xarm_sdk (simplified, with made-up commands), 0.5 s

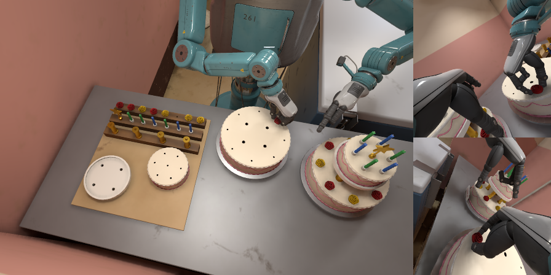R 438 121 121, 0 0 -100, 53 85 0, 12, tips 15 27 124, 16 63 125, 6 45 62. L 462 240 193, 39 -28 -88, -81 35 -47, 71, tips 15 12 123, 15 -104 124, 6 -44 75. Base. Camera 914 -22 842, -44 -10 -89, -22 98 0
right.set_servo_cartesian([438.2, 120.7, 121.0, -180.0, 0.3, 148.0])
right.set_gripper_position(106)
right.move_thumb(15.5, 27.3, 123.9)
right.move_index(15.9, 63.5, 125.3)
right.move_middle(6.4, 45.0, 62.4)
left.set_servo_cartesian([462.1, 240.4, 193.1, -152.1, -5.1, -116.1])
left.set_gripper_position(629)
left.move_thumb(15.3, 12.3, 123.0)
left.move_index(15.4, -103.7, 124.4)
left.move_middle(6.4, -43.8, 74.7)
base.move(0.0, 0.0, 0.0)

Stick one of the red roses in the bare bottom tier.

right.set_servo_cartesian([438.3, 120.5, 120.6, -179.9, 0.3, 148.0])
right.set_gripper_position(114)
right.move_thumb(15.5, 25.9, 124.2)
right.move_index(15.7, 64.5, 125.4)
right.move_middle(6.4, 45.0, 62.3)
left.set_gripper_position(630)
left.move_thumb(15.2, 12.0, 123.1)
left.move_index(15.3, -105.7, 124.2)
left.move_middle(6.6, -43.7, 74.6)
base.move(0.0, -0.2, 0.0)
